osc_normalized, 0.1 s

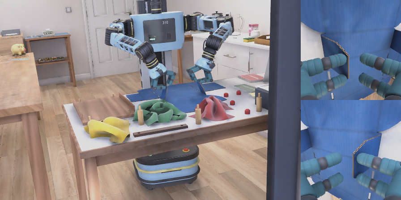R 606 -73 55, -5 47 -88, 10 -88 -47, 20, tips 19 -20 109, 19 16 108, -19 16 108, -19 -20 109. L 593 76 55, 4 -46 -89, 9 -88 46, 17, tips 19 20 109, 19 -14 106, -19 -14 106, -19 20 109. Base. Camera 2248 -412 491, -95 14 -28, 17 98 -7

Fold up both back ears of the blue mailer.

[0.000, 0.029, -0.051, 0.057, 0.005, 0.001, 0.56, 0.000, 0.000, 0.000, 0.000, 0.008, 0.001, 0.000, 0.000, 0.000, 0.000, 0.000, 0.000, 0.003, -0.028, -0.050, -0.063, -0.007, 0.004, 0.55, 0.000, 0.000, 0.000, 0.000, 0.000, 0.000, 0.000, -0.006, 0.002, 0.000, 0.000, 0.000, 0.000, 0.000, 0.000]
